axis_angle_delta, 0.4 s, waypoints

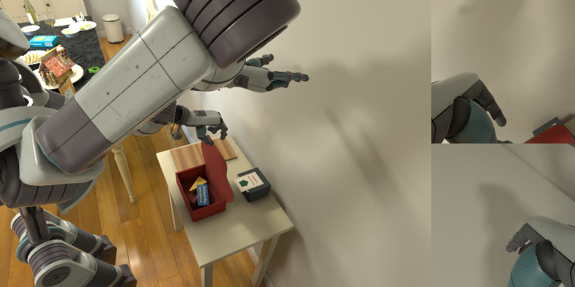R 660 -322 657, 98 -19 -3, -19 -98 0, 83, tips 21 -14 152, 22 125 154, 8 55 93. L 557 -158 334, 32 -11 -94, -89 32 -33, 14, tips 22 -34 153, 23 -82 155, 8 -55 93. Camera 33 -686 1015, 51 52 -69, 73 -68 3

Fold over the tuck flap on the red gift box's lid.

right position: 0.0 0.0 0.1; gripper: 8.1; thumb: 0.0 0.0 0.0; index: -0.1 -0.2 0.0; middle: 0.0 0.0 0.0
left position: 0.0 0.0 -1.5; rotation: 0.04 -0.34 0.94 0.5; thumb: 0.0 0.0 0.0; index: 0.0 0.0 0.0; middle: 0.0 0.0 0.0
